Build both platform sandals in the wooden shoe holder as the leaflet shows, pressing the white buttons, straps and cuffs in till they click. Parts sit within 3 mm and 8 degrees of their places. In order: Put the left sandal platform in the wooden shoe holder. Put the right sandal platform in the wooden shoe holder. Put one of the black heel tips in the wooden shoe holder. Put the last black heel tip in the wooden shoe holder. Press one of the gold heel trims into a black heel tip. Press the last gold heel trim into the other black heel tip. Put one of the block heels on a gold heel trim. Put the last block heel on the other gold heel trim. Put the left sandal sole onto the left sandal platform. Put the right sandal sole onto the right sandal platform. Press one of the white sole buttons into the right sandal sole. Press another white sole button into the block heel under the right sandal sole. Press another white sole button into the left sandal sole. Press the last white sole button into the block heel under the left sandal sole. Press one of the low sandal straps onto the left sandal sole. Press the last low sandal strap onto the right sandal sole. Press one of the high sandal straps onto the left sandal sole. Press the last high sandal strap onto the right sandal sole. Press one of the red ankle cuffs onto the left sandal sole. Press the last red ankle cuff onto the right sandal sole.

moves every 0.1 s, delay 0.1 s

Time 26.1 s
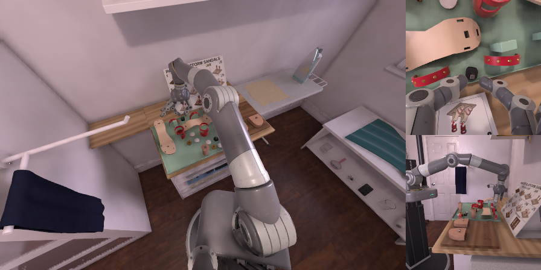C555 R468671414497598482402494483018t500478676i530624657m500519678r470622659e517583342

hold
R501501499506504501500
R501502497512508502500
R501503496511507502500
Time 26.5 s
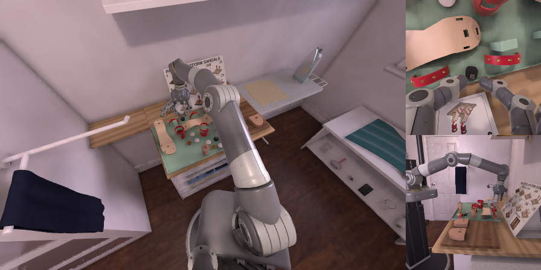C555 R468672414496599485401494485018t500478676i530624657m500519678r470622659e519579341

R500509498508505501500
R499514500505503501500
R500513499503502501500t500502500m500498500r500502498
R501509499t500505500m500495500
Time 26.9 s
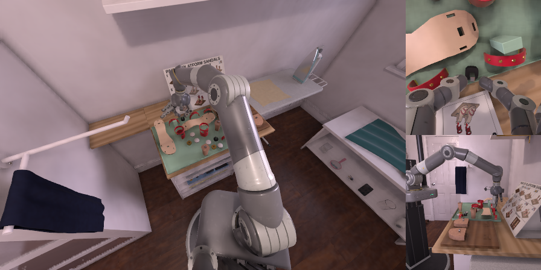C555 R468676414493600498401493493018t500478676i530624657m500519678r470622659e522570337

R501507500
R500504500t500505500m500495500
Rt500505500m500495500
Rt500505500m500495500
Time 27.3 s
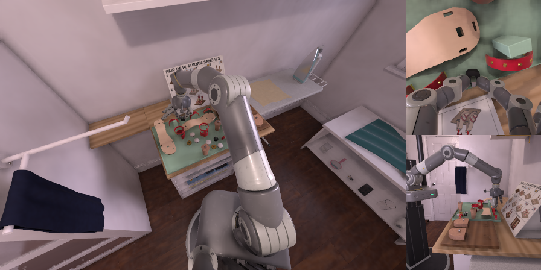C555 R468679414493600499400493494009t500483676i530624657m500515678r470621660e522570338

Rt500501500m500499500
Rt500503498i500499501m500493497r500502498
Rt500507496i500493506m500488494r500498501
R500498500t500509496m500485493r500494505
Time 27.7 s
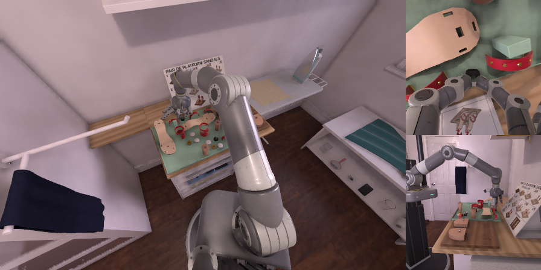C555 R468679414493600500400493494005t500485676i530624657m500513679r470621660e522570338

R500496500i500492506r500493505
R500491500i500492506r500494504
R500487500i500492506r500496503
R501487500i500492505r500499500
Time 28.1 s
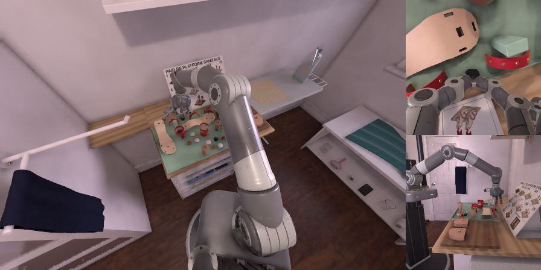C555 R468677414493600500400493494003t500485675i530615665m500512678r470610669e522569337

R501489500i500492505r500501499
R500493500i500492505
Ri500492505r500495503
hold
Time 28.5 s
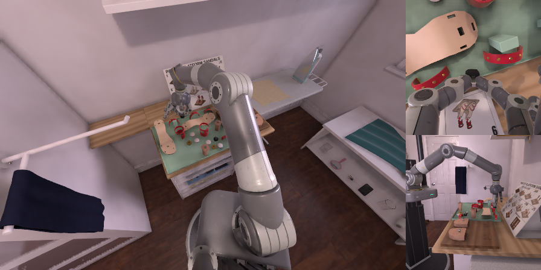C555 R468672414493600500400493494003t500485675i530605671m500512678r470608670e523567336

hold
R510487501500504499500
R522475503500509498500
R539472506499516498500r500498501
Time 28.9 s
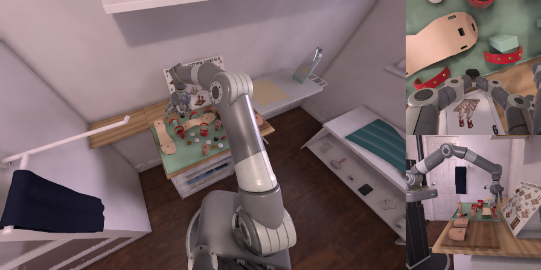C555 R470670414493600500400493496003t500485675i530600675m500512678r470603673e523566335

R553478508499523497500
R561486510499526496500
R563495510499527496500
R563504510500527496500
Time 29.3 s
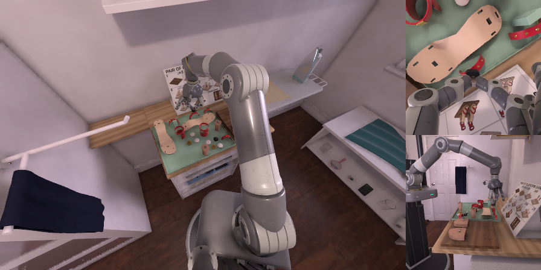C555 R491661417498600501404498527003t500485675i530600675m500512678r470601674e530558332

R564511510501527495500r500498501
R564515510501527495500
R563518510502527496500
R560520510503526497500
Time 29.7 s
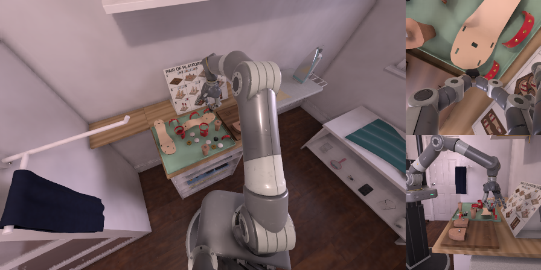C555 R519664422505600501424503565003t500485675i530600675m500512678r470600674e537558333

R555519508502523497500
R540514506502517497500
R524509504502510498500
R511504501501504499500
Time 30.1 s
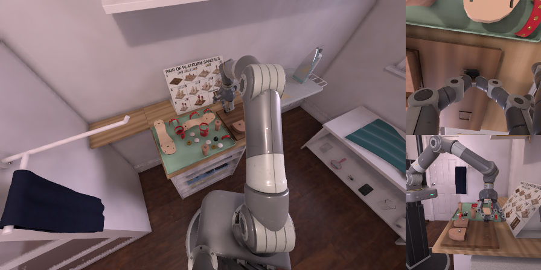C555 R543673426509600502451503587003t500485675i530599675m500512678r470600675e543561336

hold
R500500500500500499500
hold
R499500500
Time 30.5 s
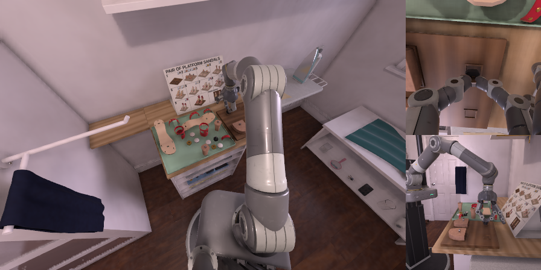C555 R546674427510599502455503589003t500485675i530599675m500512678r470600675e543562336

R500502500
R500504499
R500505499
R500504500
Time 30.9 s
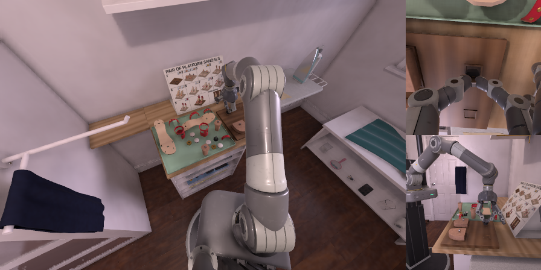C555 R546675427511599502455503589003t500485675i530599675m500512678r470600675e543562336

R498502501
R497501501501500501500
R499501500502500505500
R503501499503500509500
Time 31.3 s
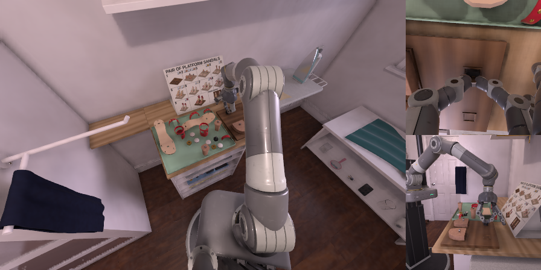C555 R545676427510599503454502589003t500485675i530599675m500512678r470600675e543563337

R505501499503500510500
R504501499503500509500
R502501499
R501500499501500502500
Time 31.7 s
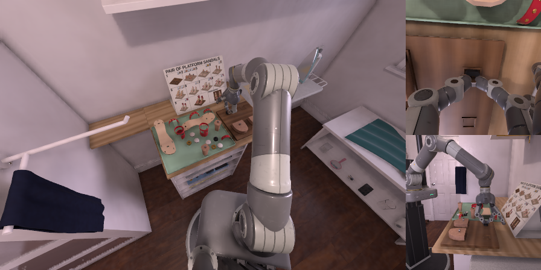C555 R546677427497600507455492589003t500485675i530599675m500511678r470600675e551560335

hold
hold
Rt500507497m500490496r500499500
Rt500502499m500497499
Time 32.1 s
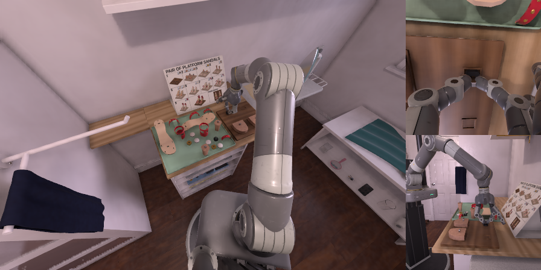C555 R546677426495600508455491589003t500485675i530599675m500511678r470600675e552560335

Rt500499500m500501500r500501500
Rt500498500m500502500r500501500
Rt500497500m500503500
Rt500496500m500504500
Rt500494500i500512493m500506500r500512493
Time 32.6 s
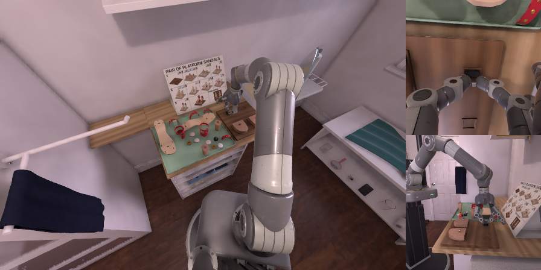C555 R546677426495600508455491589008t500483676i530599675m500514678r470600675e552560335

Ri500515491r500514491
Ri500514491r500512492
Ri500509493r500513490
Ri500506495m500501500r500514488
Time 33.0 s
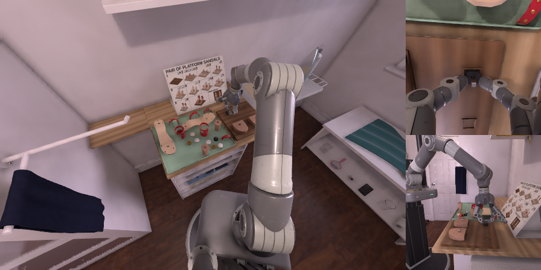C555 R546677426495600508455491589018t500478676i530613667m500520678r470610669e552560335

Ri500505496r500512490
R500498499i500510491m500499500r500507493
R498485495499504500500t500503499i500508493m500495498r500505496
R495471489499509500500t500499500i500507494m500499500r500505495
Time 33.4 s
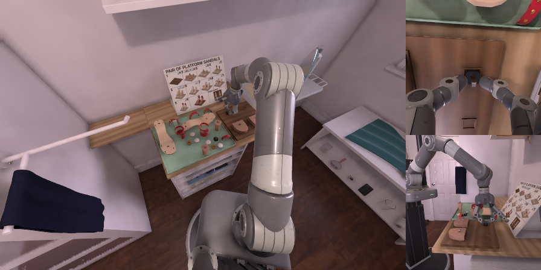C555 R546676426495600508455491589020t500477676i530618663m500520678r470620661e552560334

R491466480499516500500t500500501i500503497r500503497
R487469471499524500500t500500501i500505496m500502501r500505496
R482474461498533500500
R479479453497540500500r500505496
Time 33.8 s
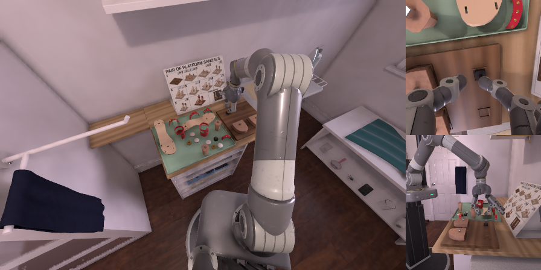C555 R542663418497600508478492597018t500478676i530622659m500519678r470620661e547548325

R477486450497541499500r500504496
R477493451498541499500r500502498
R478501452499540499500
R479508453499539499500
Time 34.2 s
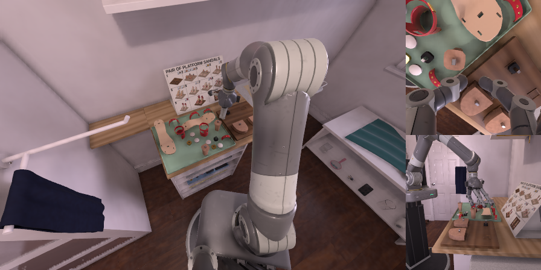C555 R533657397501600506539494592018t500478676i530625657m500519678r470625657e538536308

R481516458499535499500
R484524465499529499500
R489527474499522499500
R493526484500514500500
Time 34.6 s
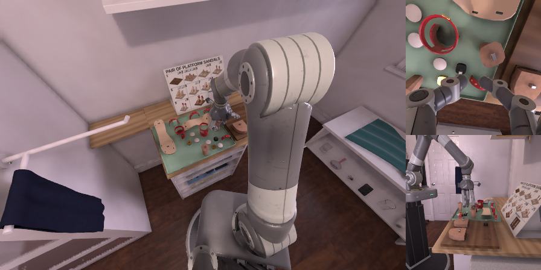C555 R525663378505600504581493559018t500478676i530625657m500519678r470625657e531532299

R496519492500507500500
R499508497
hold
hold
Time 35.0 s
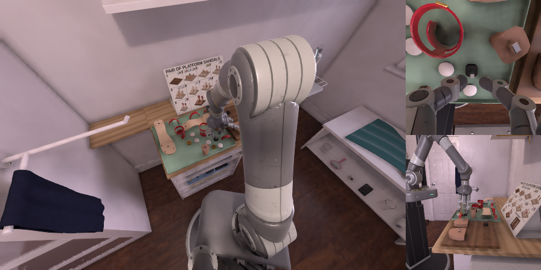C555 R523671373506600503588493547018t500478676i530625657m500519678r470625657e528533301

hold
R500506500500501500500
R500513499500502500500
R501515499
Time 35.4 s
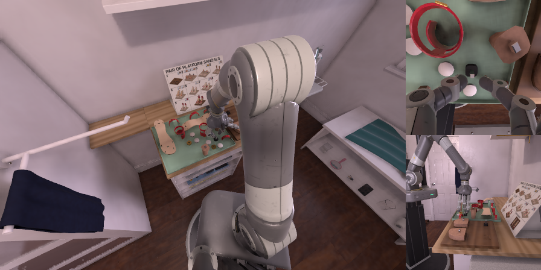C555 R523672373506600503588493546018t500478676i530625657m500519678r470625657e527534301

R501514500500501500500t500505500m500496500
R500510500t500506500m500495500
R500506500t500506500
Rt500506500m500495500
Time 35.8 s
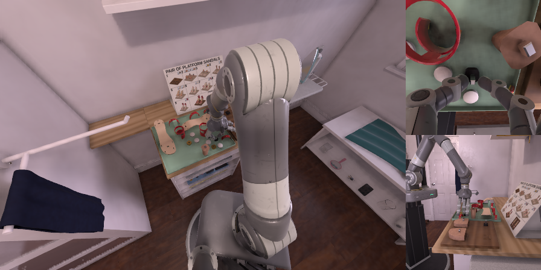C555 R523678373506600503589493545012t500481676i530625657m500517678r470625657e526536305

R500501499t500506500m500495500
Rt500503500m500499500
Rt500503498i500499501m500495497r500498502
Rt500506497i500495504m500489495r500493506
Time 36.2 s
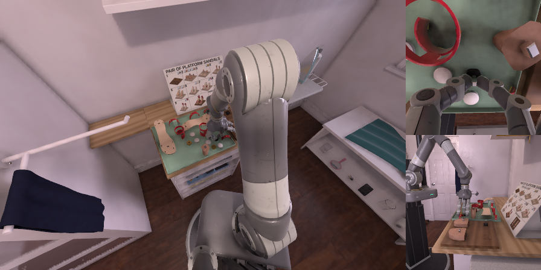C555 R523679373506600503589493545005t500486677i530625657m500514679r470625657e526536305

R500500500t500509495i500493506m500484493
R500497500i500493506m500486494r500492506
R500494500t500509496i500492506m500486494r500492506
R500490500i500492506r500492506
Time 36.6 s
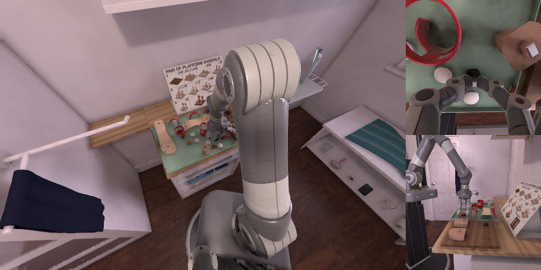C555 R523678373506600503589493545003t500487675i530618663m500513678r470617663e526536305

R500487500i500492506r500492505
R500487500i500492505r500492505
R500490500i500493505r500492505
R501494501r500492505
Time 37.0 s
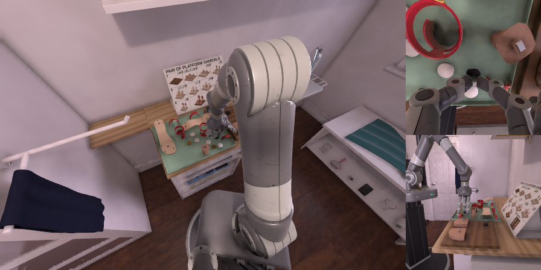C555 R523673373506600503589493545003t500487675i530607670m500513678r470607670e527534302

Ri500496502r500492504
Ri500502499
R500501499i500502498r500496502
R500498500i500499500m500485494r500496502
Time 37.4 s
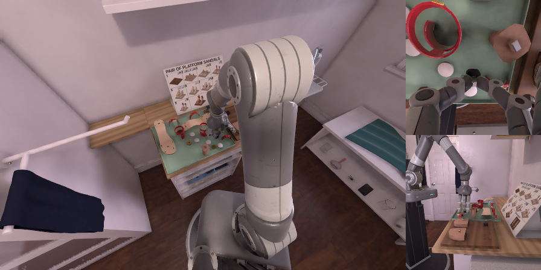C555 R523672373506600503589493545003t500487675i530605672m500513678r470598675e527533301

R504482505
R510466512501500501500i500495503
R519461523501500502500i500495503r500499500
R527465534500500502500
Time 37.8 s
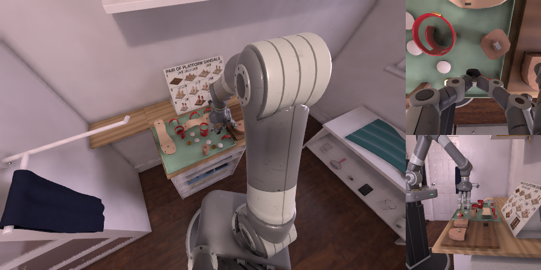C555 R526662377505600504589493545003t500487675i530602673m500513678r470595677e530531298

R534476544500500502500
R539488549501501503500
R541500551502501503500
R541509551502500503500
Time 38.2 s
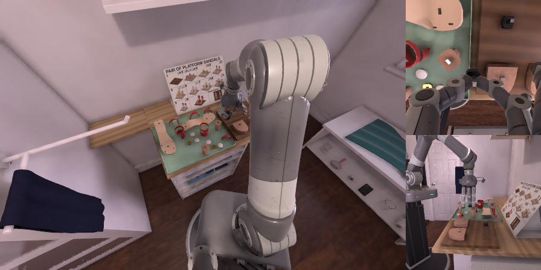C555 R542653397502600505590496544003t500487675i530599675m500513678r470594676e535534305

R540517551502500503500
R540523551502501503500
R541526551503501503500
R540527550503500503500
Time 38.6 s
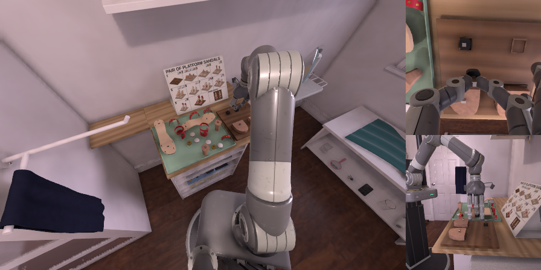C555 R559661419497600506590500543003t500487675i530599675m500513678r470594676e543548325

R535526544503500503500
R529523536
R520517525502501502500
R511511515
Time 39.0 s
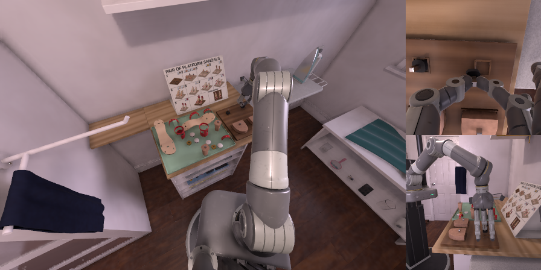C555 R573672437493600507590503543003t500487675i530599675m500513678r470594676e554569340

R504505507502500500500
hold
hold
R500500500
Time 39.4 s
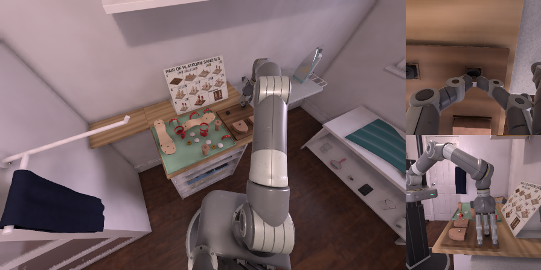C555 R575674440493599509590503543003t500487675i530599675m500513678r470594676e557574343

hold
R500502500
R500504499
R500505499
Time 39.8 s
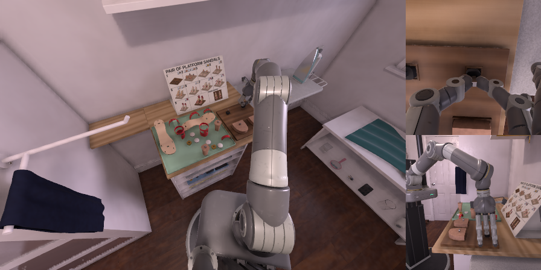C555 R575674440493599509590503543003t500487675i530599675m500513678r470594676e557574343

R501504500
R502502500
R503501499
R501501499499500496500
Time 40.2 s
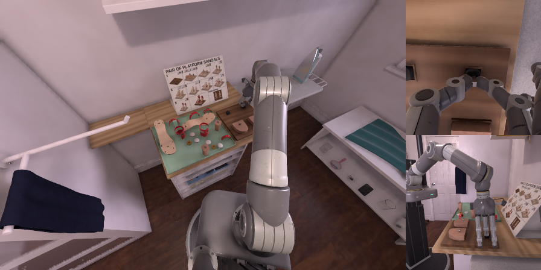C555 R576676440493599509590503543003t500487675i530599675m500513678r470594676e557575343

R498501501497500491500
R495502502496500490500
R495502502497500491500
hold
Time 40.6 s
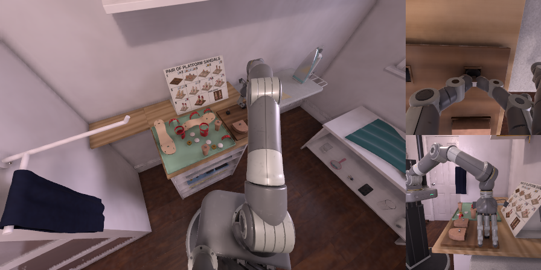C555 R575676440504600505590494543003t500487675i530599675m500513678r470594676e552577345

hold
hold
hold
Rt500506498m500489496
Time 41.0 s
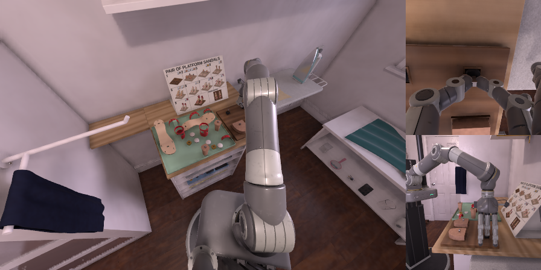C555 R575676440507600505590492543003t500487675i530599675m500513678r470594676e549578345

Rt500502499m500496498
Rt500499500m500501500
Rt500498500m500502500
Rt500497500m500503500
Rt500496500m500504500
Rt500493500i500512492m500506500r500514492
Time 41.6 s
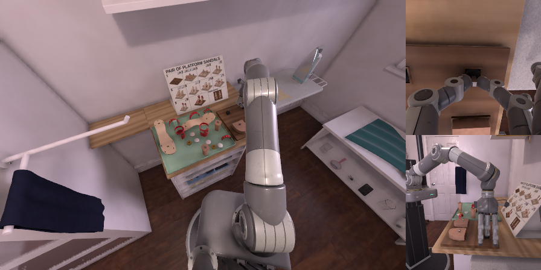C555 R575676440507600505590492543008t500485676i530599675m500515678r470594676e549578345

Ri500519488m500504500r500520489
Ri500519487r500520488
Ri500514490r500517488
Rr500511491
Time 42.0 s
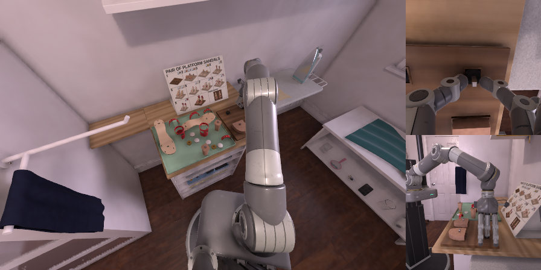C555 R575676440507600505590492543019t500478676i530616664m500520678r470612667e549578345

Rr500508494
R500498499t500502500i500506495m500497500r500505496
R499486498500501500500t500503499i500504496m500496499r500501500
R496472494500503500500t500502500m500498500r500499500
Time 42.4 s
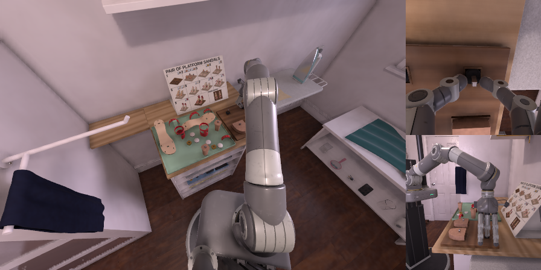C555 R575676440507600505590492543019t500478676i530621660m500520678r470625657e549577345

R488467483500509500500t500503499i500501499m500496499r500499500
R479470470500516501500t500501501i500501499m500500501r500501499
R471475459500523502500t500502499i500499501m500496499r500501500
R466480450500527502500t500500501i500501500m500501501r500501499
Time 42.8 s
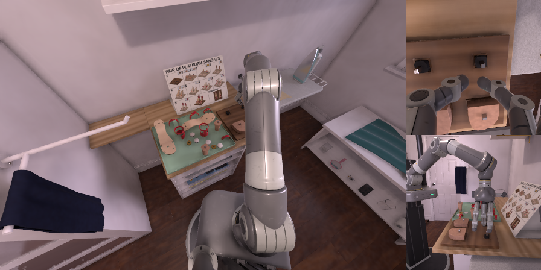C555 R569664433506600505595492530012t500481675i530624657m500516677r470623658e544564338

R463486446500529502500
R463491445500530502500r500501499
R463497446499530502500r500505496
R463502446499530503500m500501500r500505496
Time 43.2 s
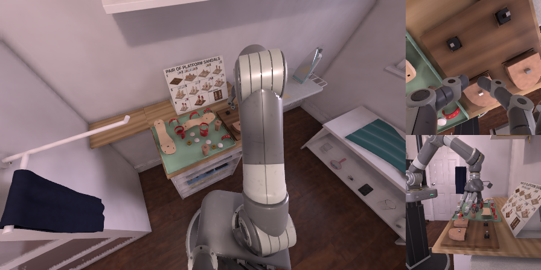C555 R554657410505600504599496486013t500481676i530624657m500517678r470621661e533545320

R463508446499530502500r500502498
R463513446498530502500
R463519446498530502500
R463523447498529502500r500502498
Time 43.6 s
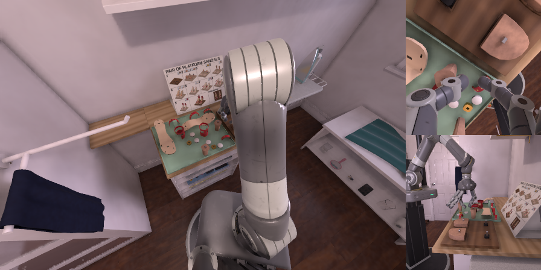C555 R538660386502600503583500444014t500481676i530624658m500517678r470623658e525535303

R465524450499527501500r500503497
R470523455499524501500e482497480
R479518467499518501500e486500488
R487512481499511501500
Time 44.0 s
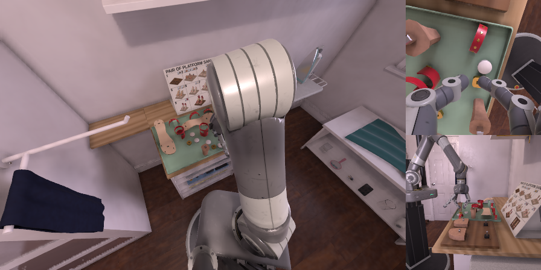C555 R523670364500600501552501415014t500481676i530624658m500518678r470622659e518532292

R495506492
R499502498
hold
hold
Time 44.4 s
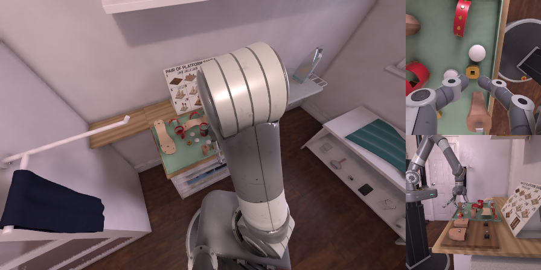C555 R519674358500600500543500410014t500481676i530624658m500518678r470622659e516532291

R500506500500499500500
R500512500500498500500
R500514500500498500500
R500512499500498500500
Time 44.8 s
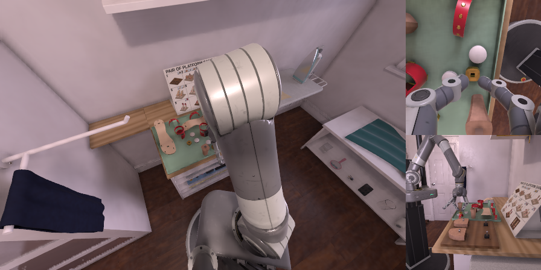C555 R519677358500600500545500411014t500481676i530624658m500518678r470622659e515533293

R500509499
R500506500
hold
Rt500499500
